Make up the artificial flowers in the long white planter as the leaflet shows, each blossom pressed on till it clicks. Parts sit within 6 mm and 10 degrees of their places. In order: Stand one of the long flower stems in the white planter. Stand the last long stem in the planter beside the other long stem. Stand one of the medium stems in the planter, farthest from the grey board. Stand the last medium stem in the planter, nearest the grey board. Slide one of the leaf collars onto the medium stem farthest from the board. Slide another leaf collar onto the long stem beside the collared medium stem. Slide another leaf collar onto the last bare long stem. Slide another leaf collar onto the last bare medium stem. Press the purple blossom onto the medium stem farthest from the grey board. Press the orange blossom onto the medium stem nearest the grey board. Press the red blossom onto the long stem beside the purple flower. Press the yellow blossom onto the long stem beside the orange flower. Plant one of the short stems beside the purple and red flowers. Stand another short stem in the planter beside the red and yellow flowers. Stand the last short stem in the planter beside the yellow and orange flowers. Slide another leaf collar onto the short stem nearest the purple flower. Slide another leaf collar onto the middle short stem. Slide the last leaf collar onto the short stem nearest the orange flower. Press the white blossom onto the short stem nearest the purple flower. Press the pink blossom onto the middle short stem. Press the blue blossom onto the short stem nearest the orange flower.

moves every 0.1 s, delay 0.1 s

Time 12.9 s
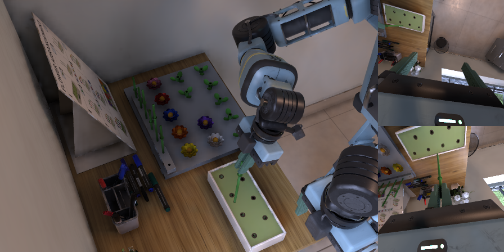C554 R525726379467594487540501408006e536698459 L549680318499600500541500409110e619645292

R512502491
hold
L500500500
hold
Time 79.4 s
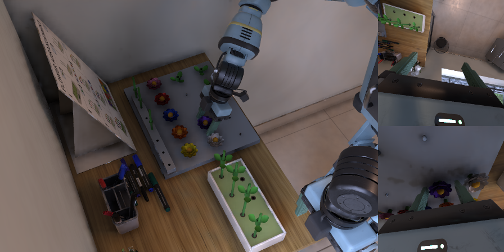C554 R503786456468594487540501408064e553698523 L548680318499600500541500409110e619645292

hold
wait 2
R500500500500500500474
hold
hold
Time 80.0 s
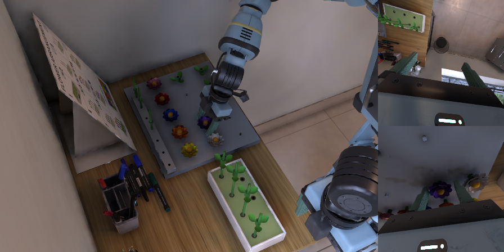C554 R503786456468594487540501408051e553698523 L549680318499600500541500409110e619645292

hold
R500496500
R500487500
R502476495
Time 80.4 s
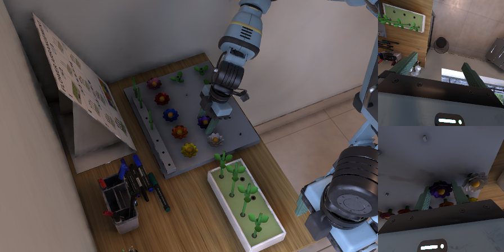C554 R503783456468594487540501408050e553697524 L548681318500600500541500409110e619645292

R508466487
R514463478501500500500
R520468469e490496490
R524475463e487501483
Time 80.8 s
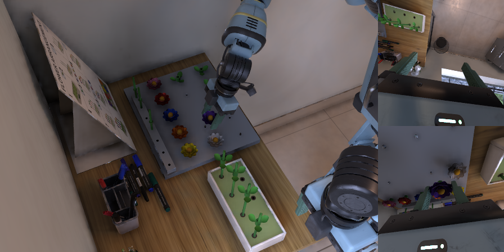C554 R509769447467594487540501408050e551694523 L549680318499600500541500409110e619645292

R525479461
R526481460
R527483460
R527484460
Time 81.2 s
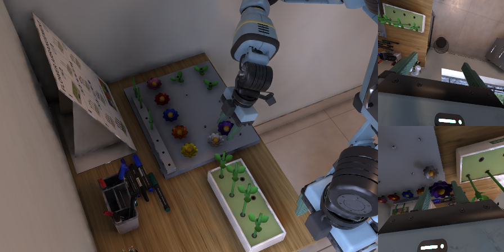C554 R520760429467594488540502408050e545698512 L548681318500600500541500409110e619645292

R526483459e485508462
R525483458e485507458
R525484458e488507455
R523485457e491506453
